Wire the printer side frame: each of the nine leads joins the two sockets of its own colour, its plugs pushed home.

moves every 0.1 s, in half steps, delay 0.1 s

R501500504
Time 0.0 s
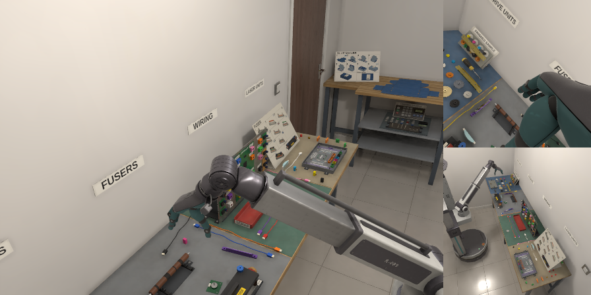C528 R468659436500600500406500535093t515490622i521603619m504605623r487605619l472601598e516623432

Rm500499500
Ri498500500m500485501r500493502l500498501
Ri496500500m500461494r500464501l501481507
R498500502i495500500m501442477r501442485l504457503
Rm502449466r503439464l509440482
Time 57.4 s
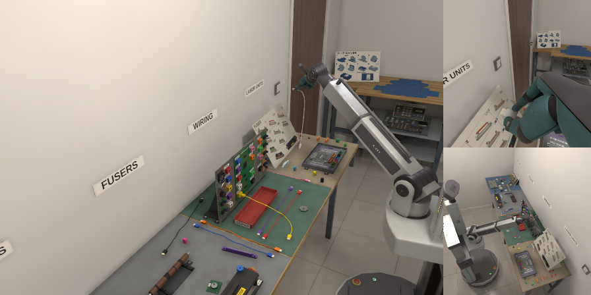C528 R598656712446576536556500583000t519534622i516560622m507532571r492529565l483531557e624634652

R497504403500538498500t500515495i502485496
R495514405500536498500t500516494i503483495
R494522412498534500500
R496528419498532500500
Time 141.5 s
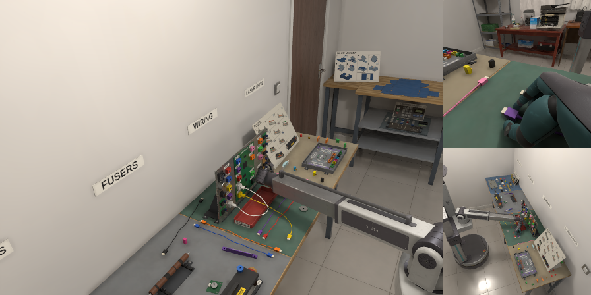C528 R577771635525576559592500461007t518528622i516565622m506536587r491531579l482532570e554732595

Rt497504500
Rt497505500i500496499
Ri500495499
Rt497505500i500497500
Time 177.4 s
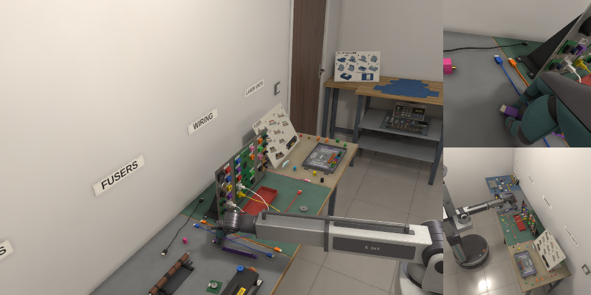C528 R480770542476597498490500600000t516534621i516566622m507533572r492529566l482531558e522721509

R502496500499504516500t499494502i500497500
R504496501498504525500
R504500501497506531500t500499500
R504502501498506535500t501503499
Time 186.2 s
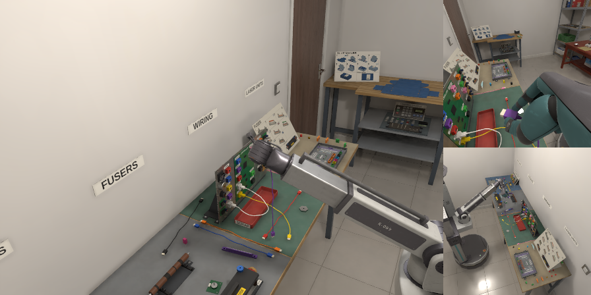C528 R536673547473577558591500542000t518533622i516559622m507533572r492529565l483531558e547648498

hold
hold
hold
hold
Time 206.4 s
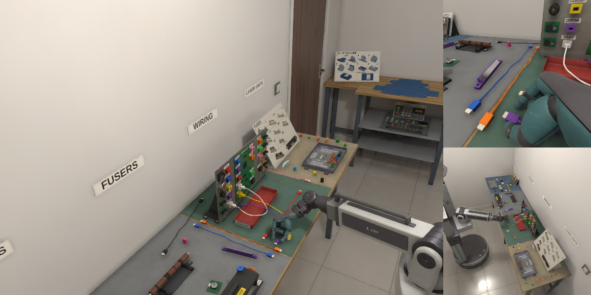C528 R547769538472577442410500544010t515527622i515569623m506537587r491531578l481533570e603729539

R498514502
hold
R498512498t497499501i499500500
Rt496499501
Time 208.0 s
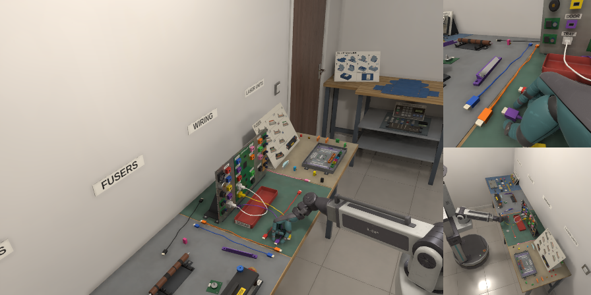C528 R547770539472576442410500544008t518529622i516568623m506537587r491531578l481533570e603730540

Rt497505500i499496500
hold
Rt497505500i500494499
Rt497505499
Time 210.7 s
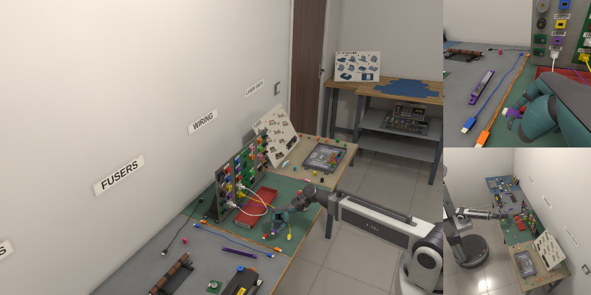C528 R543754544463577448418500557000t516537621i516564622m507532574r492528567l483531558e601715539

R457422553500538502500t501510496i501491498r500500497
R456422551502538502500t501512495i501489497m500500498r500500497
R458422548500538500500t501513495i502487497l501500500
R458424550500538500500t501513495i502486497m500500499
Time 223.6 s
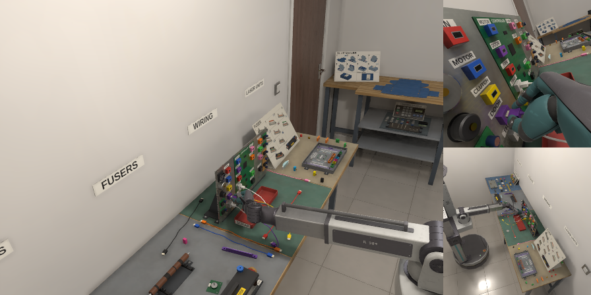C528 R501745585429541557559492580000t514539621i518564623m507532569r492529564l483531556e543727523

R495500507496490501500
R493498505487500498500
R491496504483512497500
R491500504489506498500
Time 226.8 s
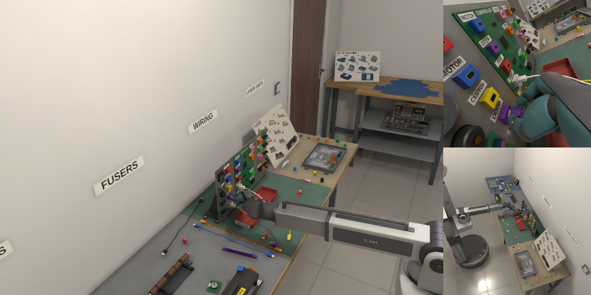C528 R500744586424540551559512580000t513540621i518564623m507532569r492529564l483531556e544722526

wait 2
R489506504501502506500
R489506504502504512500
R489504508498494511500
R490504510494486503500
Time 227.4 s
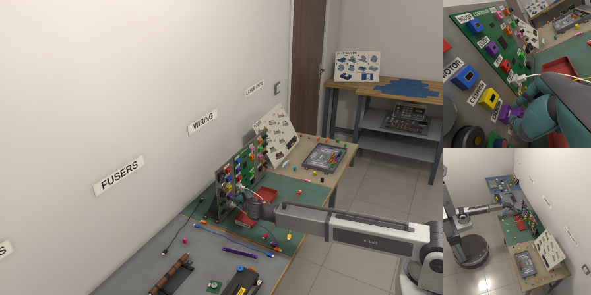C528 R500744586423537553560513579000t513540621i518564623m507532569r492529564l483531556e544724526

R489502508487498498500
R485500505483512497500
R487502504489506496500
R489504506498492498500
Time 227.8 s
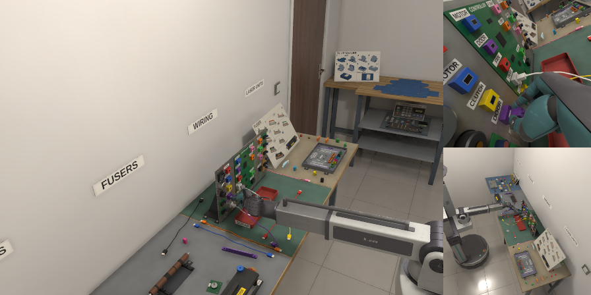C528 R499744586423540549560520577000t513540621i518564623m507532569r492529564l483531556e544720527

R491506508509486504500
R493508505514486508500
R491508504505502505500
R488502502492516501500
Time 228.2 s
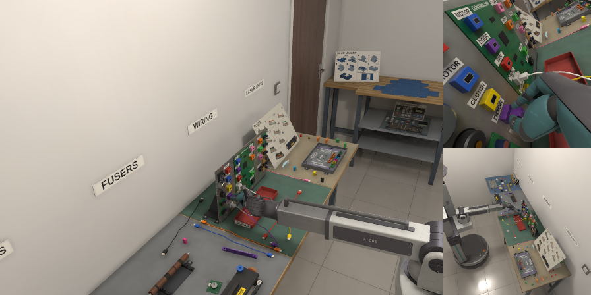C528 R499744586419537546554518582000t513540621i518564623m507532569r492529564l483531556e547722528

R488502502494508499500
R491502504499494496500
hold
hold
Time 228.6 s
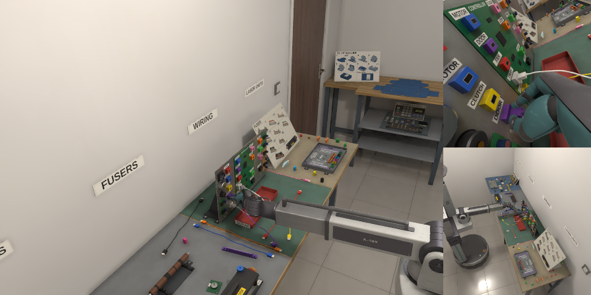C528 R499744586421539548558519579000t513540621i518564623m507532569r492529564l483531556e545721528

R492504503500498500500
hold
hold
hold
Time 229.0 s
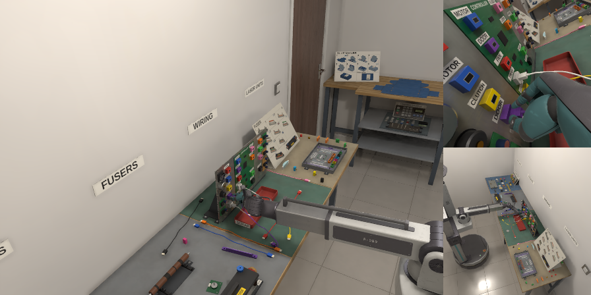C528 R499744586421539547557519580000t513540621i518564623m507532569r492529564l483531556e545721528

R488502502501504494500
R486502501504508487500
R488504502505500493500
R489504506502490500500
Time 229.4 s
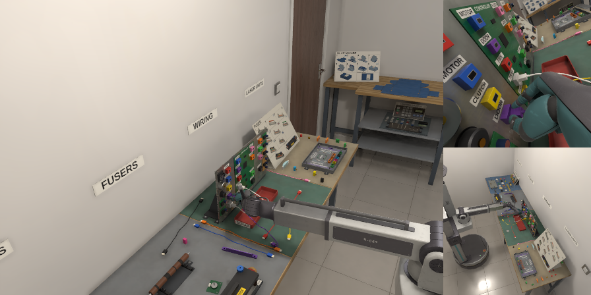C528 R499744586425542551561514578000t513541621i518565623m507532569r492529564l483531556e543721527

R491506506503494504500
R489506504503502504500
hold
hold
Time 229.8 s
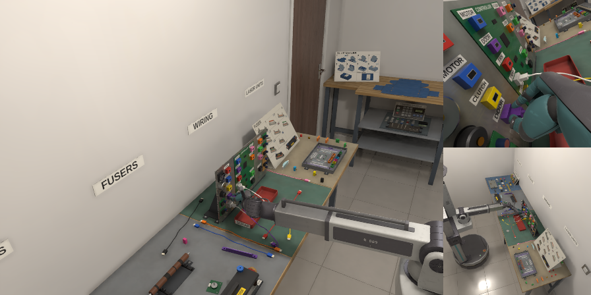C528 R499744586423540550559514579000t513541621i518565623m507532569r492529564l483531556e543722527

hold
R494502503t504515494i501479494
R498502500t504512495i500482495
R498502500t503509496i499485496
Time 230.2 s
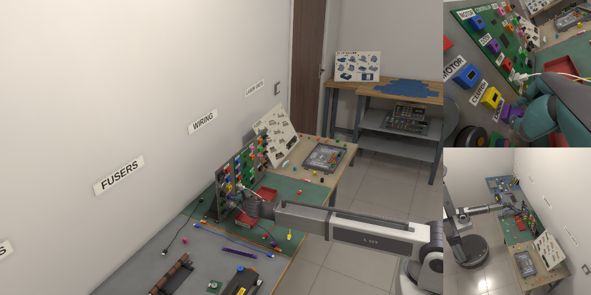C528 R499744586423540550559514580000t513540621i517565623m507532569r492529564l483531556e544722527

R498502500t503508497i500487497
R500502498t503507498i501488498
Rt503507498i501489498m500500501
R500502498t503506498i501490498l501500501
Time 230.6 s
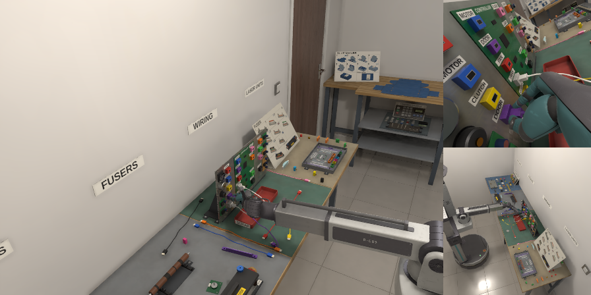C528 R499744586423540550559514580000t513539621i516565623m507532570r492529564l483531556e544722527

Rm500500502r500501500l501500502
Rt502506498m500500502l501500503
Rt502505498i500491498m500500503r499501501
Rl501500503
Ri500491498
hold
Rm500501501r499500500l501500502
Ri501491499r499500500
R500502500t502502499i501493499m500501503r500500501l500500502
R502500500t501496500i500498499m499501507r500500503l500501504
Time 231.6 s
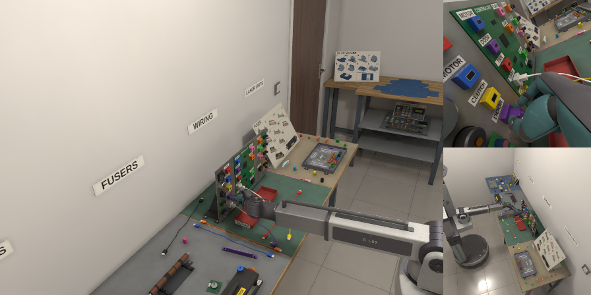C528 R499744586423540550559514580000t514539621i516566623m507533574r492530567l483531560e545722527

R500500500500500500500t501490501i499502500m499503509l500500505
R500500500t501489500i499504500m499503508r500500507l500501509
R509498496m500501503
R523492494t500496500m500501502r500501505
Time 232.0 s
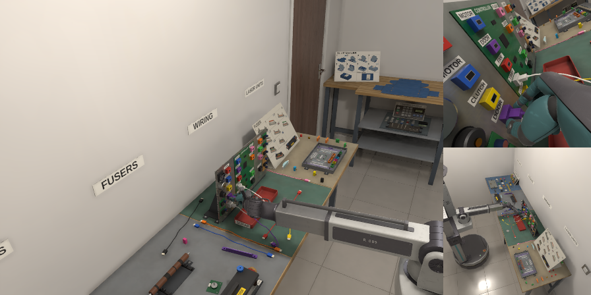C528 R500744586423540550559514580008t515529622i515568623m506536584r492530574l482531567e546722526

R536488487500496500500m500500502
R545488480502492498500r500501502l500501502
R549496479503482495500m500500502
R548504483505472493500
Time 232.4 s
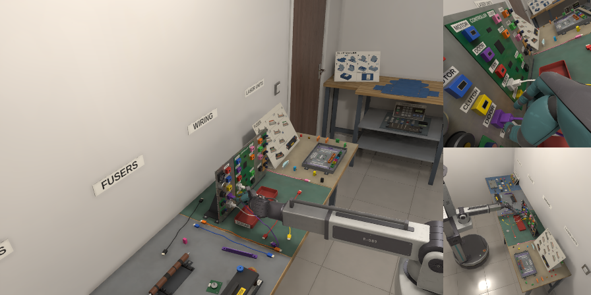C528 R508742582421540546555513583011t515526622i515569623m506536586r492531578l482532570e557720523

R547508488506466491500
R543508488506464491500
R541508489504464491500
R541510489504464491500
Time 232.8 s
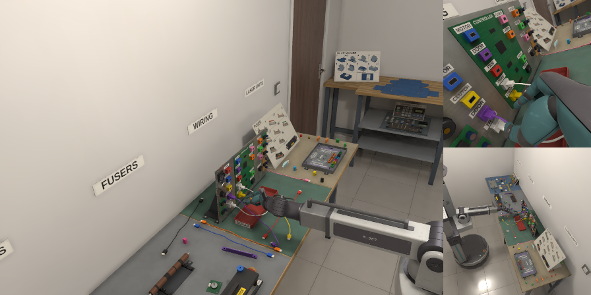C528 R517744579414544527533506594011t515526622i515569623m506536586r492531578l481532571e576721525

R541510491506464491500
R539508491506464491500
R537508491506464489500
R535508490506464489500
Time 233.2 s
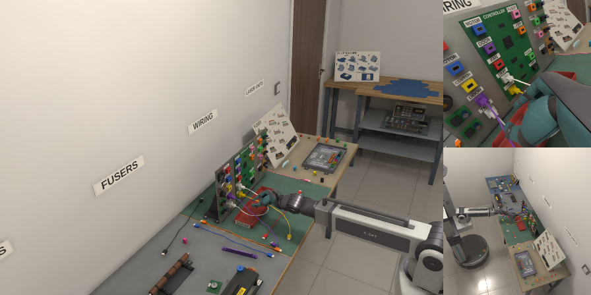C528 R526746575413549506507500600011t515526622i515569623m506536586r492531578l481532571e590722529

R535508490504464491500
R533506490504464491500
R532506488506462491500
R532506488506462491500
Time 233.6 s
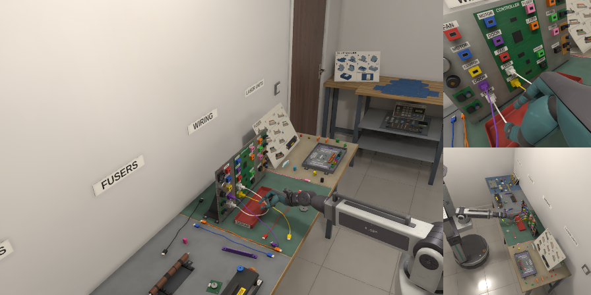C528 R534747572418555486481497598011t515526622i515569623m506536586r492531578l481532571e601721536

R532506488506464491500
R532506488506464491500
R533508490504462491500
R533508490504462491500
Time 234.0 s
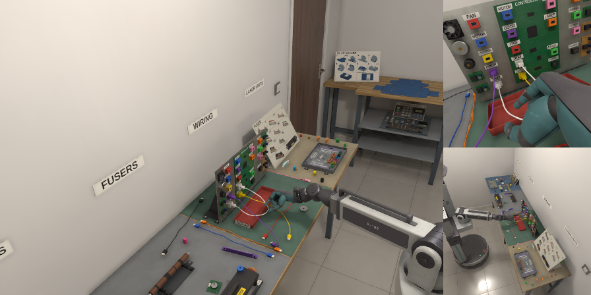C528 R542749569428561468455494589011t515526622i515569623m506536586r492531578l481532571e608720543

R532508488506464491500
R532508488506464491500
R532508488504464491500
R532508488504464489500
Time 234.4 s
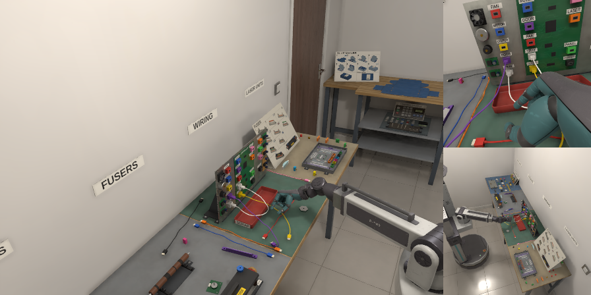C528 R549750566441567455435494576011t515526622i515569623m506536586r492531578l481532571e612720549

R534508488506464489500
R534510488506464491500
R536510485504464491500
R536510485504464489500
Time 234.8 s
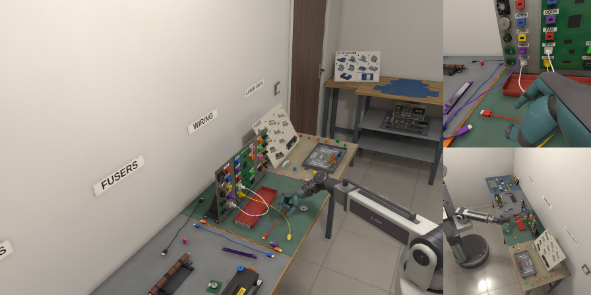C528 R559752562461573443415496553011t515526622i515569623m506536586r492531578l481532571e615718557

R530508488504470491500
R523506490503476493500
R513504494501486496500
R504502499501494496500
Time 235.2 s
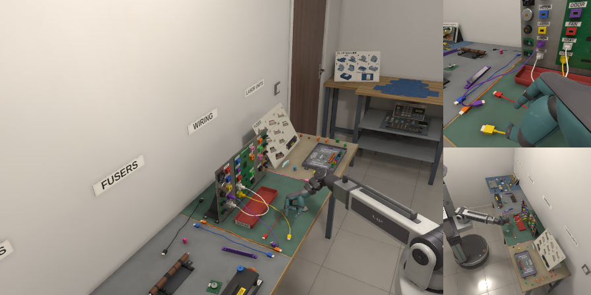C528 R565754559476576440407499536011t515526622i515569623m506536586r492531578l481532571e616717560

hold
R498500500500500500500
hold
R498502500
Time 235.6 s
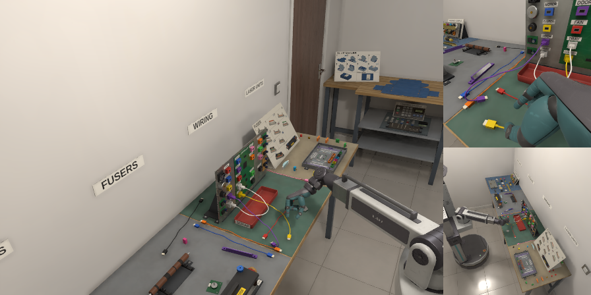C528 R566754559479577439406500533011t515526622i515569623m506536586r492531578l481532571e616717561

R495508493
R490518479500496500500
R483528464500494500500
R482536455500494498500
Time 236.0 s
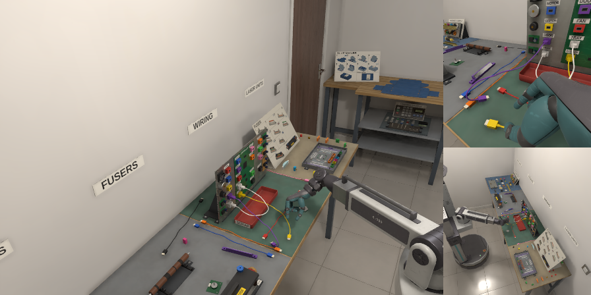C528 R565756557479577439405499532011t515526622i515569623m506536586r492531578l481532571e615719559

R484540456500494498500
R485542462500494500500
R489540475500496500500
R494538489500498500500
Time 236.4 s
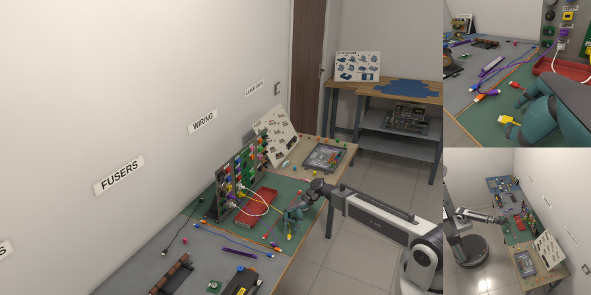C528 R562765547482576438404500527011t515526622i515569623m506536586r492531578l481532571e611727552

R498530498
R498520502
R498510502
hold
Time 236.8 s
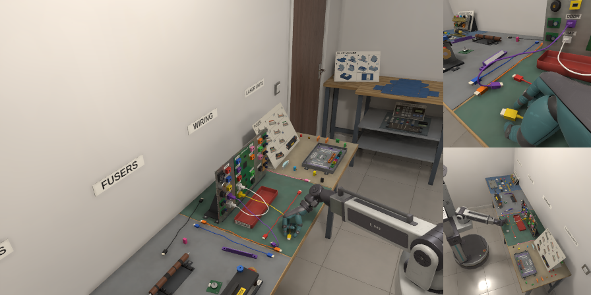C528 R562770547483576438404500527011t517526622i515569623m506536586r492531578l481532571e611730552

hold
R497508496500498500500
R495510495i500497500
R495510495502498500500t498504500i501493499
Rt498504500
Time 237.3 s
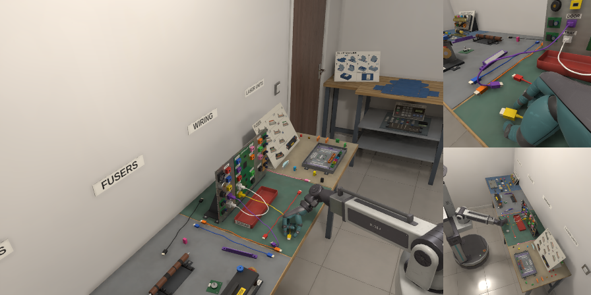C528 R561770547483576438403500526011t517526622i515568623m506536586r492531578l481532571e611730553

hold
Ri500499500
hold
hold
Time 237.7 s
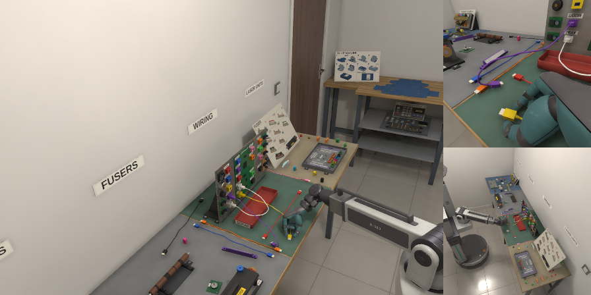C528 R562771547484577438403500525007t518527622i516563622m506536586r492531578l481532571e610730553

Ri500498500
Ri500496499
Rt497504500
Ri500496499
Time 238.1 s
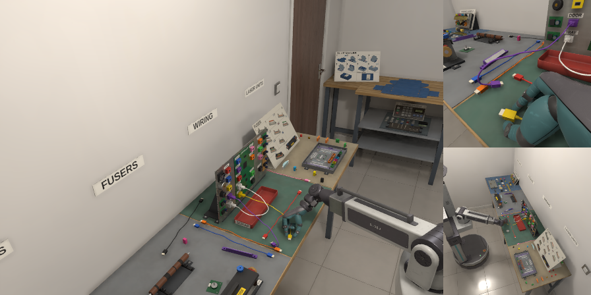C528 R561771547484577438403500525006t518528622i516561622m506536586r492531578l481532571e610730553

Rt497504500i500502500
R499508494500500500500i500503501
Rt497503501i500504501
Rt497503501i499503501
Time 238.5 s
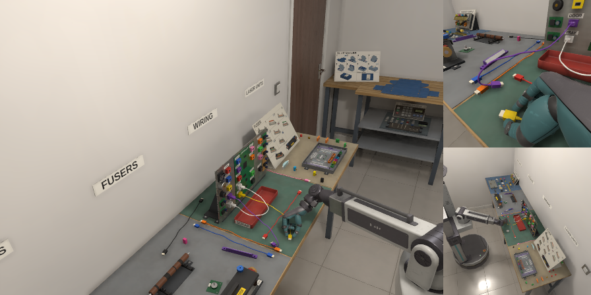C528 R561771546484577438403500525003t518530621i516561622m506536586r492531578l481532571e610730552

R495508497t497504500i499500500
Rt497504500i500496499
R495510497t497505500
Rt497501500i500499500
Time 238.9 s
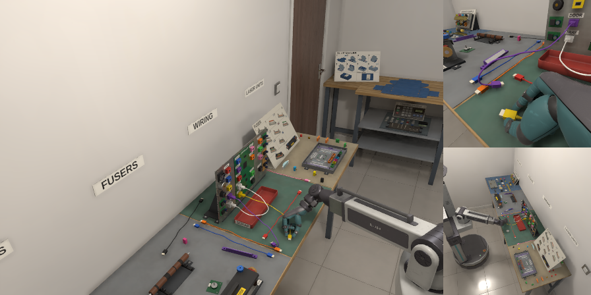C528 R561771546484577438403500525001t518533622i516562622m506536586r492531578l481532571e610730553

Rt497506498i501494499m500500499r500500498l501500499
Rt498512495i502487497m500498496r500499496l502499496
Rt498516493i503483495
Rt498516494i502485496m500498496r500499496l502499496
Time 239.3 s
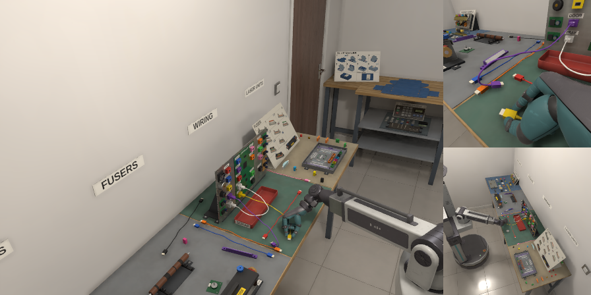C528 R561771546484577438403500525000t519533622i516560622m506536585r492531577l482532569e610731552

Rt498518494i502484495m501498496r500499496l502499496
R497506496m501499496r500499496l501499496
R498496498m500499496r500499496l501499496
R498484498m500499496r500499496l501500497
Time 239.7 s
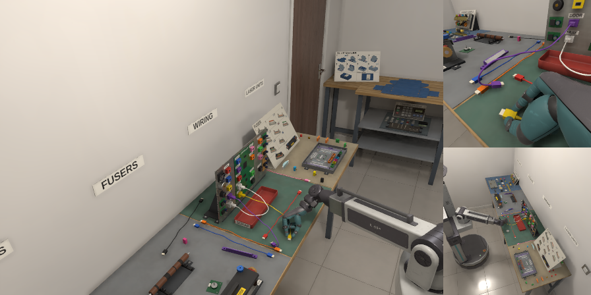C528 R561771546484577438403500525000t519534622i516559622m507533580r492529572l484530563e610731552

R498466498t499515495i502487496m500499496r500499496l501500497
R500458500t500510497i501492498m500499496r500499496
R500466500t501508497i501494498m500499496r500500496l500501498
R498478500i501493498m500500497
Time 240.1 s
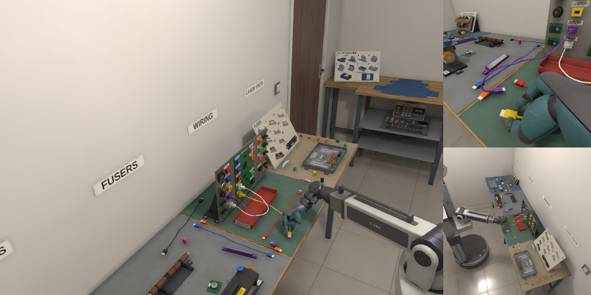C528 R561765546484577438403500525000t516534622i516560622m507532575r492528568l484530559e610725552

Rm500501498l500501500
Rr499501498
hold
hold
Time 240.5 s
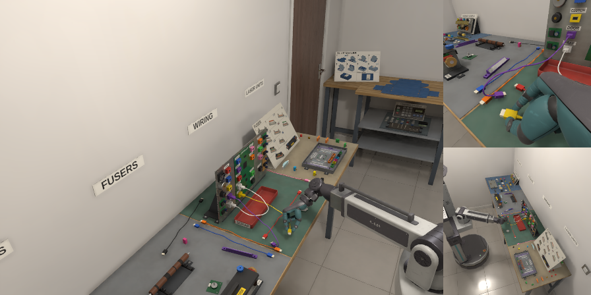C528 R561762546484577438403500525000t517534622i516561622m507533572r492529566l483531558e610723552

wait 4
R489494508500512500500t501509497i501491498r500500498
R479486516500524500500t502509497m500500499r500500497
R471480519500532500500l501500500
R467480522500536500500
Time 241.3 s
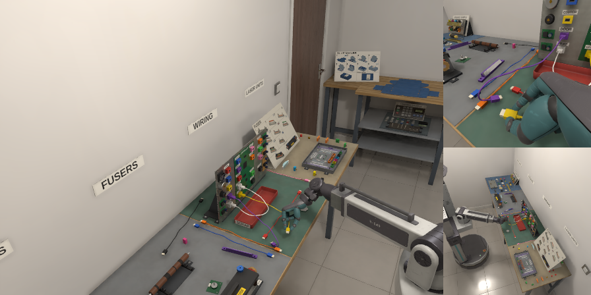C528 R558760548477577440407500536000t518534622i516561622m507533571r492529566l483531558e610721549

R465480522500538500500t501512496i502488497m500500499
R465480522500538500500t501514495i502486496
R467478522500538502500t501516494i503485495
R467478520502538502500t501518493i503483495
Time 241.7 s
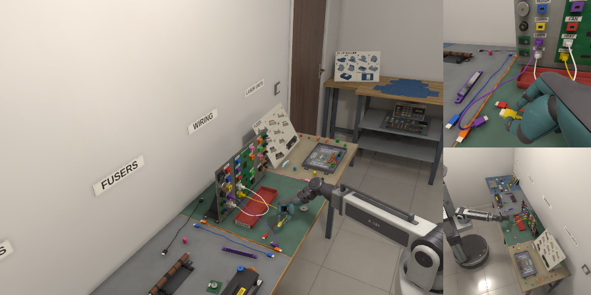C528 R550755553461577449420501561000t518534622i516560622m507533571r492529565l483531557e608717544

R467480520502540500500t501520492i503481494
R465480521500540500500i503480493
R465478522500538500500
R465478522500538500500
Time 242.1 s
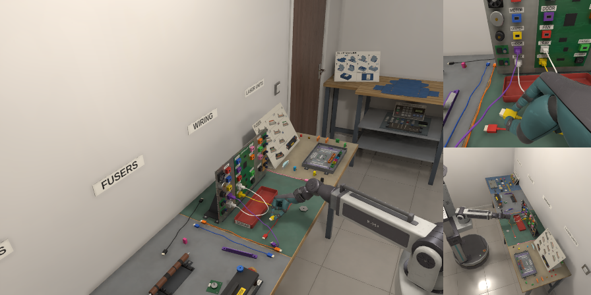C528 R544751558449577460438500579000t518535622i516560622m507533570r492529565l483531557e605714538

R463478521502538500500
R463480521502538500500
R465480521500538500500t502520492i501480493l501500500
R463478521500538502500
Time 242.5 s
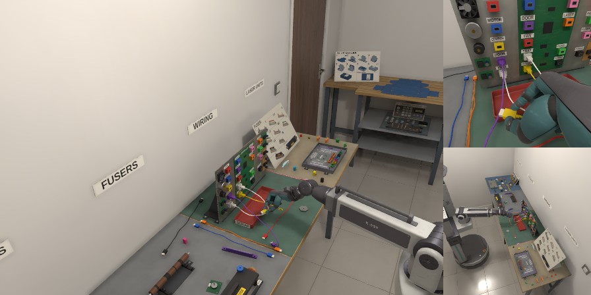C528 R535745564440577478466500594000t518535622i519560622m507533570r492529565l483531557e594709532

R463478521500538500500
R463480521500540500500
R463480521500540500500
R463478521500538500500
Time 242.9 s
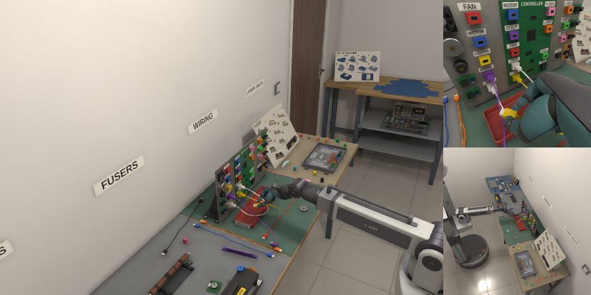C528 R527741569436577496494501600000t518535622i517560622m507533570r492529565l484531557e582705528

R463478523502538500500
R463480521502540500500
R463480521500540500500t503520492m500500499l500500501
R462478523500538502500
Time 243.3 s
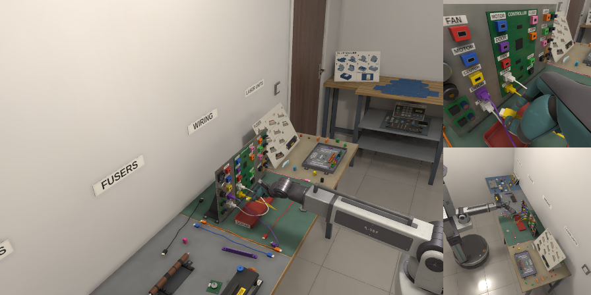C528 R520736574438577515523500597000t519535622i517560622m507533570r492529565l483531557e566701525

R462478523500538502500
R459482522500536500500t501516493i502482494
R454488527500528498500t500510496i501489497r500500498l501500500
R450494529500518500500t499508497i501491497
